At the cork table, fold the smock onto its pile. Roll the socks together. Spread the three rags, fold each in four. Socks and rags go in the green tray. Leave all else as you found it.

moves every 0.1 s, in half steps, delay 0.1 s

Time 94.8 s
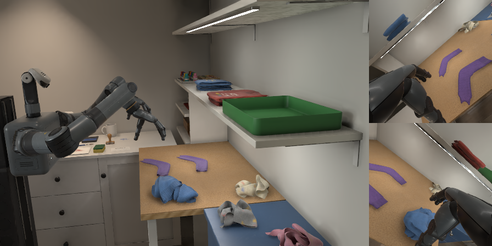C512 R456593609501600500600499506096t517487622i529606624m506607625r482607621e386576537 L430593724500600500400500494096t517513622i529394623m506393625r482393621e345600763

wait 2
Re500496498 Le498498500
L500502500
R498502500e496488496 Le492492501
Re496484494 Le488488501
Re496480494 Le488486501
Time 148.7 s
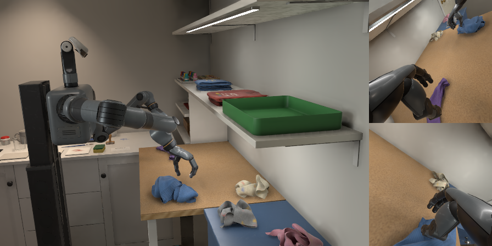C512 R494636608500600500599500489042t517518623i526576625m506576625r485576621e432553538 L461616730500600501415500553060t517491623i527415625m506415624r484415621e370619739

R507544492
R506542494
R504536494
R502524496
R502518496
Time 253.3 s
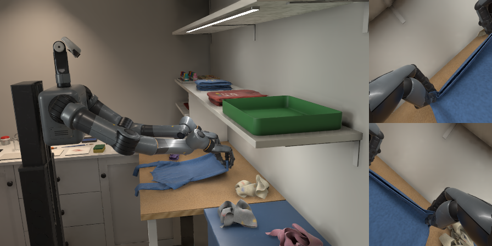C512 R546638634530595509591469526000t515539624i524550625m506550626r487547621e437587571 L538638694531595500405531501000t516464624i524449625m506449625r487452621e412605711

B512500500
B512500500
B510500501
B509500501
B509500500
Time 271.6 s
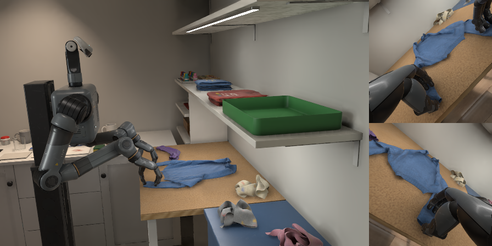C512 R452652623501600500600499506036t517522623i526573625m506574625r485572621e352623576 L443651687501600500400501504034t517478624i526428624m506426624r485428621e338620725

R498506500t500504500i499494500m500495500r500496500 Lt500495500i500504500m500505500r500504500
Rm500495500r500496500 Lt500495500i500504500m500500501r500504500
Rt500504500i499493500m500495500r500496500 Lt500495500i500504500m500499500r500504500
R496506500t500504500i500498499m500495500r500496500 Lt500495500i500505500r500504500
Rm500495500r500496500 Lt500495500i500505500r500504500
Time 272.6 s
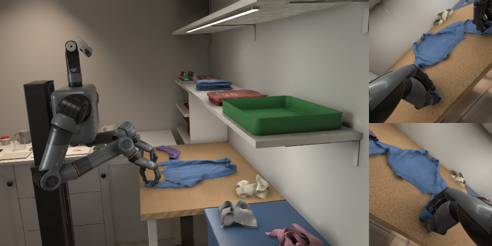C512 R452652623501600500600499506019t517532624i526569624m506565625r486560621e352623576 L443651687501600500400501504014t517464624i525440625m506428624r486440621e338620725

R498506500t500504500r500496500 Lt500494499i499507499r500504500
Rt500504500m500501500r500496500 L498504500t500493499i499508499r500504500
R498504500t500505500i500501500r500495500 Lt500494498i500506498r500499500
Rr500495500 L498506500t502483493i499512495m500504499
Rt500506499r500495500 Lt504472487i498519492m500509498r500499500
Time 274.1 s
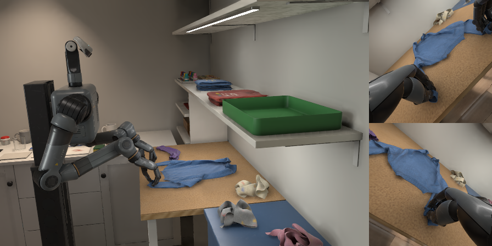C512 R452652623501600500600499506000t517553620i525568624m506565624r486562621e352623576 L443651687501600499400501504000t513453622i524443626m506435623r487444621e338620725

R498506500 L500506500
hold
L500504500
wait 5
L500506500
hold
hold
L500504500
hold
hold
R500502496 L502500502
R504496494 L506492504
R509488489 L512484507
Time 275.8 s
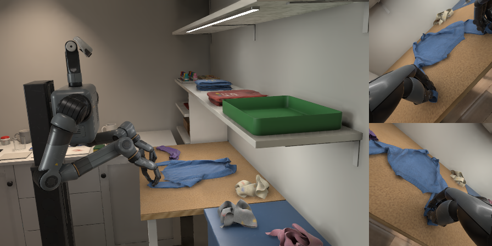C512 R452652623501600500600499506000t517553620i525567624m506565624r486563621e352623576 L443650688500600499400500504000t513453622i524443626m506435623r487444621e338620725

R513480487 L518476507
R517474483 L519470509
R519470481 L521466511
R519474481 L519468511
R515478485 L515472509
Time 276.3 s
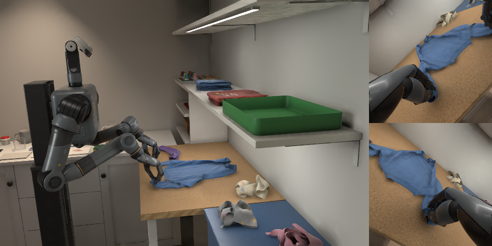C512 R456646619500600500600500506000t517553620i525567624m506564624r486563621e356624576 L448643690500600500400500504000t513452622i524443626m506435623r487444621e344622726

R511484489 L512480507
R507488492 L508486505
R504492496
L502498502
hold
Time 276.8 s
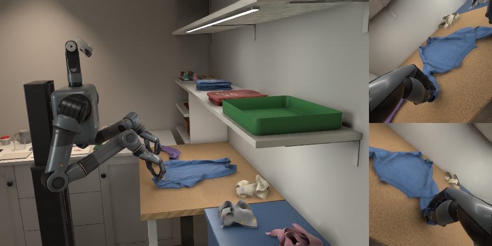C512 R458643616500600500600500506000t517553620i525567624m506564624r486563621e359626576 L450639691500600500400500504000t513452622i524443626m506435623r487444621e349623726

hold
R502500494 L504494502
R505498486 L510488507500502500500
R507496478500498500500 L517480511500504500500
R512496471 L523472516502504500500
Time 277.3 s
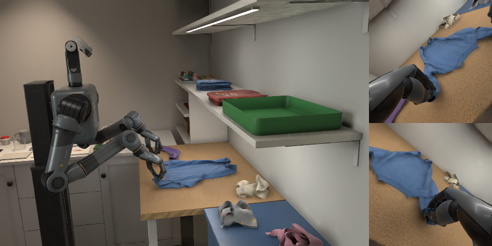C512 R459642615500600500600500506000t517553620i525567624m506564624r486563621e360626576 L451637693500600500400500505000t513452622i524443626m506435623r487444621e350624726

R517494463500498502500 L529468522500504502500
R521492457 L534464528500506500500
R525492456500498500500 L538464531500506500500
R529490456 L538468535500504500500
R531490454498498500500 L537474539500504500500
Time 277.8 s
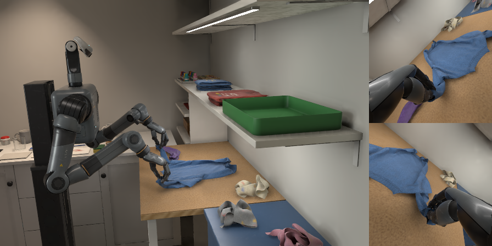C512 R465640604500600500600500509000t517553620i525567624m506564624r486563621e363626572 L460628700500600500401500510000t513452622i524443626m506435623r487444621e362624730

R531492452498496500500 L537478541
R533490452 L535482544500502500500
R535490454 L533482546
R537490456500498500500 L533484548500502498500
R539490457 L533488548
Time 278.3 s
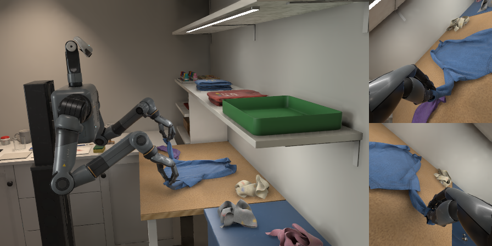C512 R474638591499600500599501511000t517553620i525567624m506564624r486563621e370626568 L470622711499600500401499513000t513452622i524443626m506435623r487444621e372622733

R541490459500498498500 L533490548500502500500
R543492461 L535490546
R546492465 L537492545
R550490469500498500500 L539496541
R552490473 L542498537500500498500
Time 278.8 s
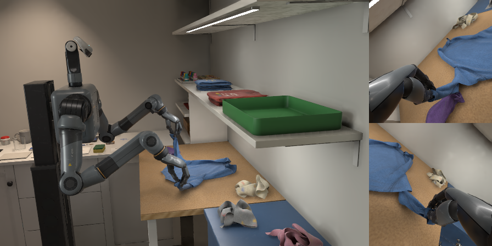C512 R486635580500600500599500512000t517553620i525567624m506564624r486563621e381626564 L480620724500600500401500514000t513452622i524443626m506435623r487444621e380619738

R554492476498498498500 L544500533500500496500
R554494480498498494500 L542502529500500494500
R555494484500500494500 L540504527501500490500
R555494486502500494500 L541506523499500488500
R555494488501500492500 L541508521499500488500
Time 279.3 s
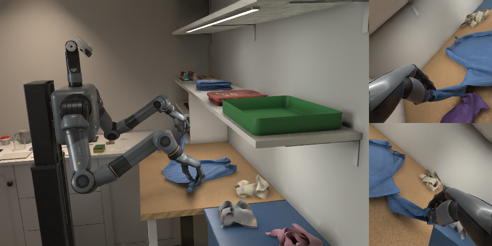C512 R501633574502600500599498514000t517553620i525567624m506564624r486563621e395624562 L492620733505600500401505514000t513452622i524443626m506435623r487444621e387616740

R549496491501500492500 L535508514499500490500
R540496497500498494500 L527506510499500492500
R530498498500500494500 L522506507501500492500t508474487
R520498499 L516504505500500494500
R510498501500500498500
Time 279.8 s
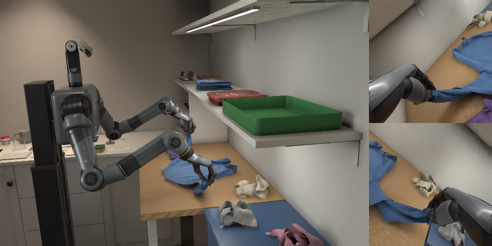C512 R513632573508600501599492514000t517553620i525567624m506564624r486563621e403621562 L501622736513599499402513514000t513452622i524443626m506434623r487444621e390616739

Lm500504499
Li498524490
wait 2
Lr500501500
hold
R498498500
R496490502500498498500
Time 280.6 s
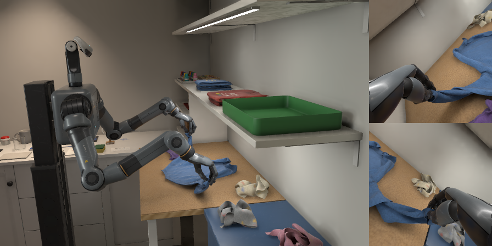C512 R514632573508600501599492514000t517553620i525567624m506564624r486563621e404621562 L501622736513599499402513514000t512452622i524443626m506434623r487445621e390616739

R494482506500498496500
R491472511502498494500
R487462517503498492500
R484454523501498492500
R484450527501498490500
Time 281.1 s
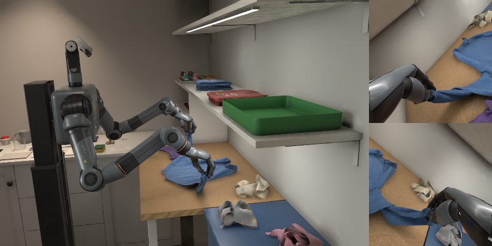C512 R511625576514599502598486516000t517553620i525567624m506564624r486563621e403622562 L501622736513599499402513514000t512452622i524443626m506434623r487445621e390616739

R484448529503496490500
R482450531503496490500
R482450535503496490500
R483452537503496490500
R485454539503496490500
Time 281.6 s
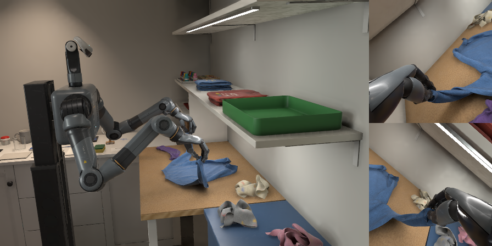C512 R507611585523597505595476519000t517553620i525567624m506564624r486563621e402622563 L501622736513599499402513514000t512452622i524443626m506434623r487445621e390616739

R485458543503496490500
R485458543503496490500
R483458545503496490500
R485460545503498492500
R485464547503498492500
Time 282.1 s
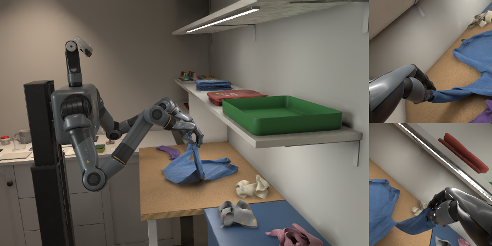C512 R503599597532594508592467521000t517553620i525567624m506564624r486563621e404623566 L501622736513599499402513514000t512452622i524443626m506434623r487445621e390616739

R487466549503496492500
R486470553503496492500
R488474555503496492500
R490478557503496492500
R492486558502496494500
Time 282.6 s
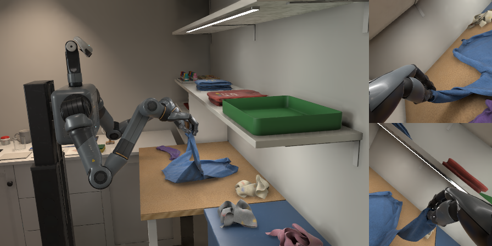C512 R500591611539591511588459523000t517553620i525567624m506565624r486563621e408623570 L501622736513599499402513514000t512452622i524443626m506434623r487445621e390616739

R494492560502496494500
R494496562503496492500
R494496562501496492500
R494496562502498494500
R496496562502498494500
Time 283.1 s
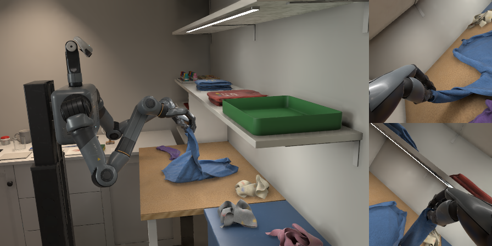C512 R498589626544589513585454525000t517553620i525567624m506565624r486563621e411624575 L501622736513599499402513514000t512452622i524443626m506434623r487445621e390616739

R496498564502496496500
R496498564502496496500
R496500562500496496500
R494500562
R496502562500496498500e523492516
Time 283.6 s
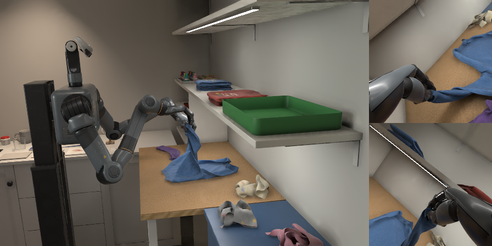C512 R497588646547587516582450527000t517553620i525567624m506565624r486563621e414623583 L501622736513599499402513514000t512452622i524443626m506434623r487445621e390616739

R498508560502494500500e530484500
R502518556502494500500e524486504
R504522552500496500500
R505522546500496500500
R503518538500496500500
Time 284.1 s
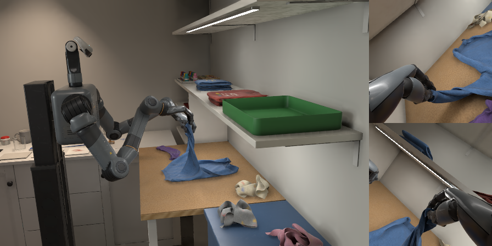C512 R498592661547587517581450530000t517553620i525567624m506565624r486563621e420621586 L501622736513599499402513514000t512452622i524443626m506434623r487445621e390616739

R502514526500496500500e508494501
R501510516e511492491
Re507496492
hold
R500500500
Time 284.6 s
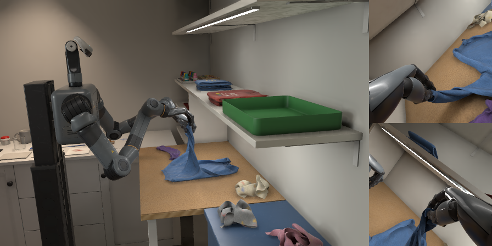C512 R498595667546587518581450532000t517553620i525567624m506564624r486563621e422620587 L501622736513599499402513514000t512452622i524443626m506434623r487445621e390616739

hold
R500500500
hold
R500500500498498500500 L502500500
R500498498496494498500 L502502502
R498498498492490497500 L502506504498502498500
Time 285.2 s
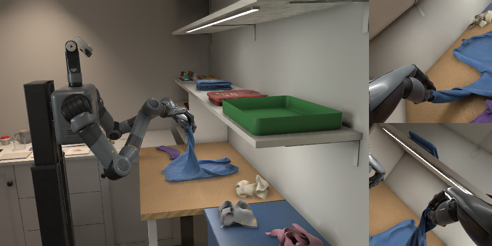C512 R498595667546587518580450533000t517553620i525567624m506564624r486563621e422620587 L501622736513599499402513514000t512452622i524443626m506434623r487445621e391616739

R498498496488488499500 L504510504
R498496496484484499500 L504512506500502498500t508473487
R498496496482478497500 L506514506500502498500
R498496496480476497500 L507516509500504498500
R498496496480476499500 L507516509498504498500i498525489m500505498
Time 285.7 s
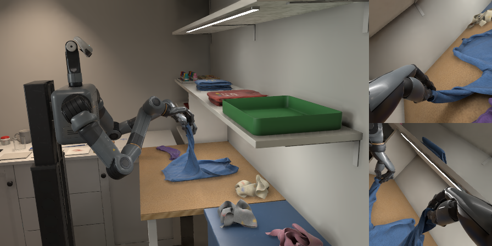C512 R498595666546588513572454552000t517553620i525567624m506564624r486563621e426617583 L503625738515599498403515516000t512451622i524443626m506434623r487445621e390616739

R498498498480474499500 L507516509498502496500t509474486
R498498500480474497500 L506516506
R498498498480476497500t503518490 L506516506500502498500
R498498498480476497500 L506516506500502496500
R498498498480474497500 L507516509500502496500
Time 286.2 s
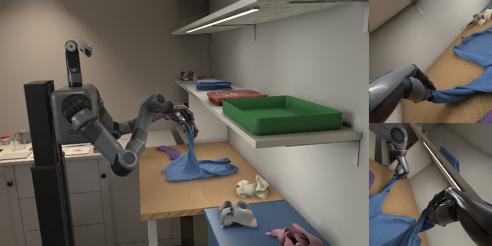C512 R498594665546589507558464573000t518554620i525567624m506564624r486563621e432611577 L505629740517598497403517518000t512451622i524443626m506434623r487445621e390616739

R498498498482472497500 L507516509498502498500
R498500500484472499500 L508514507498502496500
R498500500484472499500 L506516504
R498500500484474497500 L506516504500500496500
R498498500484474497500 L506516504
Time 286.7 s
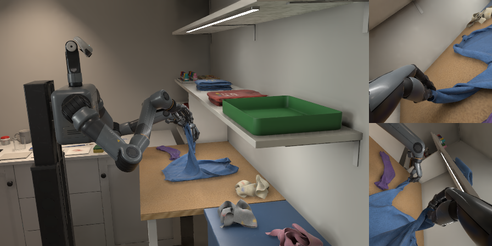C512 R497594665547588504533479592000t518554620i525568624m506564624r486563621e437605573 L507634742520598495404521520000t512451622i524443626m506434623r487445621e389616738

R498500500484472497500i499486496 L506516504498500496500
R500500502484472497500 L508514505
R500502502484472499500 L508514505500500496500
R498502502484472499500 L508516503500500496500
R498500504484472497500 L506516502498500496500
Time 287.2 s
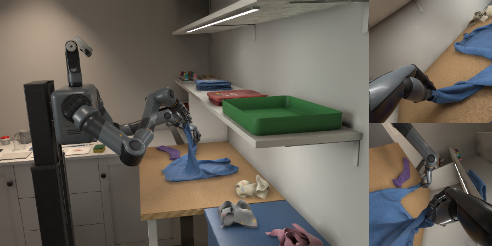C512 R497594665549587502510492599000t518554620i525568624m506564624r486563621e442598570 L509638743524597495405524520000t512451622i524443626m506434623r487445621e389617737

R498502504484472497500 L506514504498500496500
R498502504484472499500 L506516506500500496500
R498502506486472499500 L508516505500500496500
R500504506486472499500 L508516503500498496500
R500504506484472499500 L506514502500500496500
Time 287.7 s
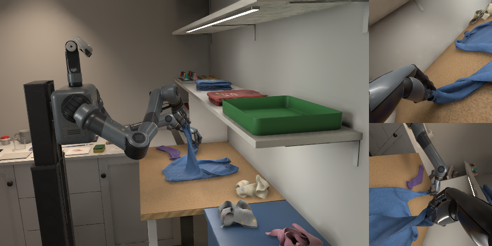C512 R496595666550587503483507598000t518554620i525568624m506564624r486563621e447591571 L511642744527596494406528520000t512451622i524443626m506434623r487445621e390618736

R498502506484474499500 L506514502498500496500
R497502508488476499500 L506510502
R498502506490482499500 L504508500500500498500
R500502504494488500500 L502506500500500498500
R500502502496492500500 L502504500
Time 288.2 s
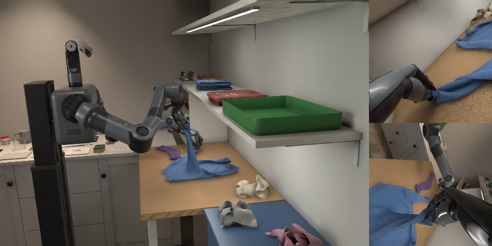C512 R496596668550586503460520590000t518554620i525568624m506564624r486563621e451586574 L513646744530595494407531519000t512451622i524443626m506434623r487445621e390618735

R500500500
hold
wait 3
R500500506
R501502512498498500500
R501504520496494500500
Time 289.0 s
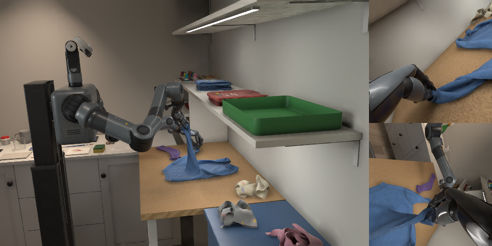C512 R496596669550586503458521588000t518554620i525568624m506564624r486563621e451585575 L513646744530595493407531519000t512451622i524443626m506434623r487445621e390618735

R500504528496492500500
R502504534496492500500
R501506540496492500500
R501508542494490500500
R503508542494490500500
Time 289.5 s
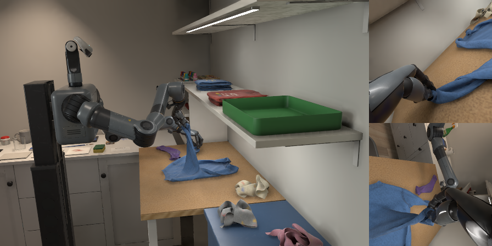C512 R497598678550587503451525584000t518554620i525568624m506564624r486563621e454583583 L513646744530595494407531519000t512451622i524443626m506434623r487445621e390618735

R502506536496492500500
R502504528496494500500
R501504520498494500500
R501502516
R499500508500498500500
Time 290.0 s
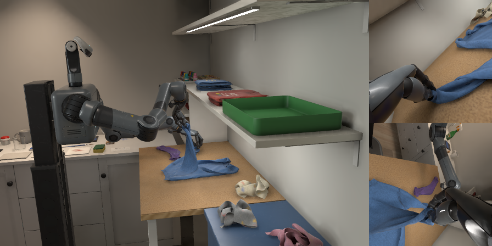C512 R497599686549587503446528579000t518554620i525568624m506564624r486563621e456579592 L513646744530595493407531519000t512451622i524443626m506434623r487445621e390618735

hold
hold
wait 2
R504506498498500498500
R508512499498498496500
R512518497498496494500
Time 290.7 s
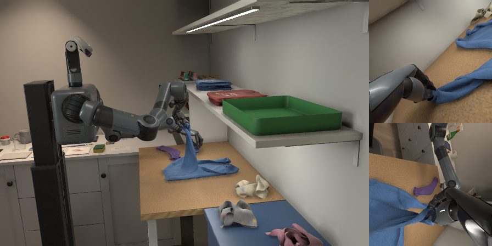C512 R498600687550587503446529579000t518554620i525568624m506564624r486563621e456579593 L513646744530595493407531519000t512451622i524443626m506434623r487445621e390618735

R514526495496494494500
R520532493497494492500
R525536492497494492500
R527538490497494492500
R527536490499496492500
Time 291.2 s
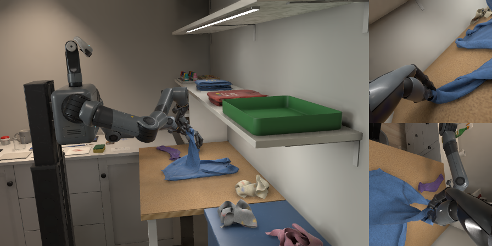C512 R503607685555583503444535575000t518554620i525568624m506564624r486563621e455581592 L513646744530595493407531519000t512451622i524443626m506434623r487445621e390618735

R527536490498498494500
R529536488500498494500
R529534488500500494500
R529534488500500494500
R529534488
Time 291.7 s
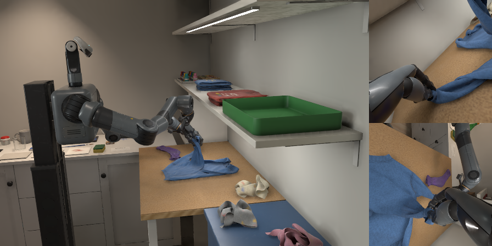C512 R511617682560580503444539574000t518554620i525568624m506564624r486563621e454583591 L513646744530595493407531519000t512451622i524443626m506434623r487445621e390618735

R529534486500500496500
R529532486
R531532486500500496500
R531530486
R531530486500500496500
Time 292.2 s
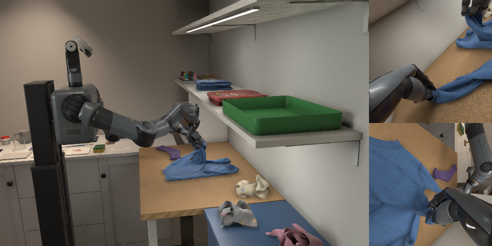C512 R520626679563578503446541574000t518554620i525568624m506564624r486563621e453585591 L513646744530595493407531519000t512451622i524443626m506434623r487445621e390618735

R533530486
R533530486500500498500
R533528486500498498500
R533526484498498496500
R535526484496498496500
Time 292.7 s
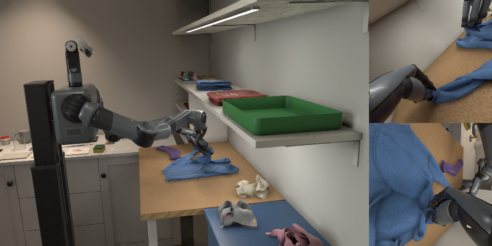C512 R529635675565576504446542573000t518554620i525568624m506564624r486563621e453586593 L513646744530595493407531519000t512451622i524443626m506434623r487445621e390618735

R535526486496496498500
R535526486496496498500
R535524488496496498500
R531522488496496498500
R527516490498496498500
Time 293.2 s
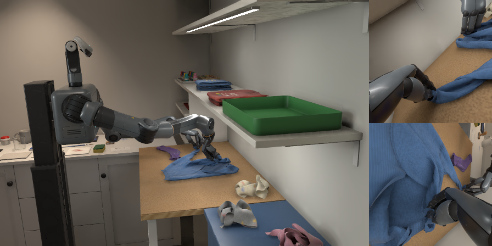C512 R539642671566575503445546570000t518554620i525568624m506564624r486563621e453583601 L513646744530595494407531519000t512451622i524443626m506434623r487445621e390618735

R519512491498496498500
R512506495
R508504497
hold
hold
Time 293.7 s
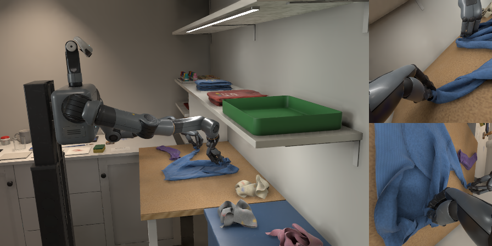C512 R544645669567574504444547568000t518554620i525568624m506564624r486563621e453580608 L513646744530595493407531519000t512451622i524443626m506434623r487445621e390618735

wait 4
Rt503518490
Rt502511494i499489497m500495499r500501500
Rt500491501i500496499m500502500r500505500
Rt500477504i500503501m500508501r499509500
Rt499471504i501506501m500509501r499509500
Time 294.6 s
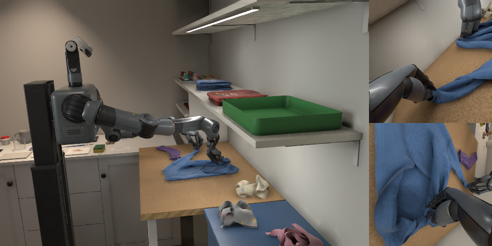C512 R544645669567574504444547568000t518550620i525567624m506565624r486566621e453580608 L513646744530595493407531519000t512451622i524443626m506434623r487445621e390618735

Rt499471503m500508501
Rt499484500m500503500
Rt500494500i500501500
Rt500499500
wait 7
R494488498
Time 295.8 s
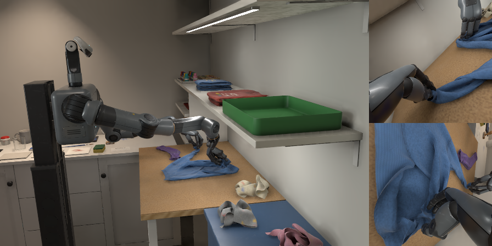C512 R544645669567574504444547568037t517520624i526573625m506573625r485573621e453580608 L513646744530595493407531519000t512451622i524443626m506434623r487445621e390618735

R486476497
R479466491
R471458486
R458452473502502502500
R449454460504506504500
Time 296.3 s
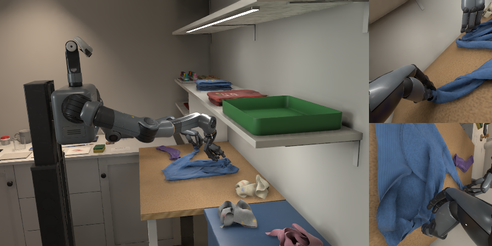C512 R539638667567574504444548568037t517520624i526573625m506573625r485573621e454583597 L513646744530595493407531519000t512451622i524443626m506434623r487445621e390618735

R447460448509512509500
R450468438513518513500e478514408
R456474433515522513500
R460478433517524515500
R462482433517526515500
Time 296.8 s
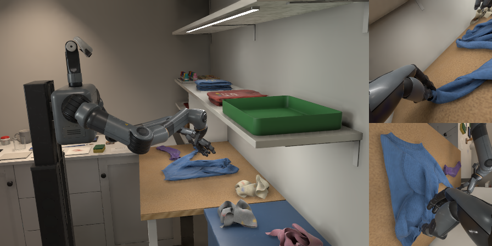C512 R525628653562578503450537579037t517520624i526573625m506573625r485573621e449588572 L513646744530595493407531519000t512451622i524443626m506434623r487445621e390618735

R466484434517526515500
R468484436517524515500
R470486436517524515500
R470488434515526515500
R470488434515526515500
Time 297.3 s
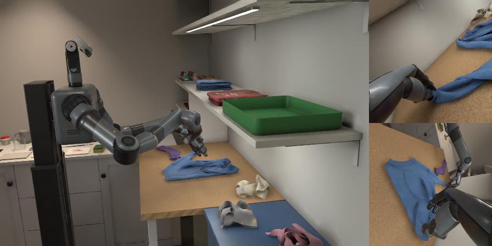C512 R515623635552586503467517593037t517520624i526573625m506573625r485573621e438591553 L513646744530595493407531519000t512451622i524443626m506434623r487445621e390618735

R468486434513526515500
R469486432511528515500
R469486432511528515500
R469486432511528517500
R468488434509526517500
